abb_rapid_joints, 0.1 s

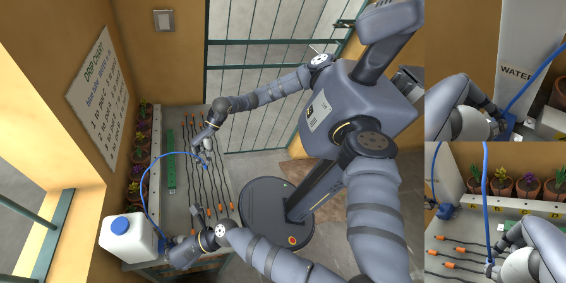R joints 50 2 -52 93 43 -76 67, 499 173 152, -32 56 -76, 95 25 -21, 1, tips 15 36 125, 16 59 126, 7 45 63, -10 43 56, -22 42 50. L joints 75 79 -105 106 16 -43 145, 566 447 67, 55 -32 -77, -50 -87 0, 0, tips 17 -39 124, 16 -53 126, 7 -45 63, -10 -42 56, -22 -41 51. Torso joints 660. Base. Camera 445 585 751, 5 -66 -75, -99 -14 6
T_ROB_R: MoveAbsJ [50.0,2.0,-52.3,92.8,43.5,-76.3,66.9], vmax, fine, tool0;
T_ROB_R: g_MoveTo 1.3;
T_ROB_R: Set_thumb [15.1,35.8,124.6];
T_ROB_R: Set_index [15.6,58.9,125.9];
T_ROB_R: Set_middle [6.5,45.3,62.6];
T_ROB_R: Set_ring [-10.4,42.9,55.7];
T_ROB_R: Set_little [-21.9,41.5,50.5];
T_ROB_L: MoveAbsJ [75.5,78.7,-105.1,105.8,15.9,-43.0,144.6], vmax, fine, tool0;
T_ROB_L: g_MoveTo 0.0;
T_ROB_L: Set_thumb [17.3,-39.3,124.2];
T_ROB_L: Set_index [16.4,-52.5,125.9];
T_ROB_L: Set_middle [6.6,-44.9,62.8];
T_ROB_L: Set_ring [-10.2,-41.9,56.4];
T_ROB_L: Set_little [-21.5,-40.8,51.5];
Set_torso [659.6];
Set_base [0.0,0.0,0.0];

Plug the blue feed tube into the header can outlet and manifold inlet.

T_ROB_R: MoveAbsJ [49.9,2.1,-52.3,92.9,43.4,-76.2,66.9], vmax, fine, tool0;
T_ROB_R: g_MoveTo 0.1;
T_ROB_R: Set_thumb [15.9,50.7,119.7];
T_ROB_R: Set_index [18.0,42.7,120.3];
T_ROB_R: Set_middle [6.5,45.4,62.7];
T_ROB_R: Set_ring [-10.7,43.0,55.6];
T_ROB_R: Set_little [-21.4,41.3,50.7];
T_ROB_L: MoveAbsJ [75.6,78.6,-104.9,105.9,16.0,-43.0,144.6], vmax, fine, tool0;
T_ROB_L: Set_thumb [17.3,-55.2,118.2];
T_ROB_L: Set_index [20.4,-33.6,117.9];
T_ROB_L: Set_middle [6.6,-44.9,64.8];
T_ROB_L: Set_ring [-10.4,-41.8,56.2];
T_ROB_L: Set_little [-21.7,-41.3,52.0];
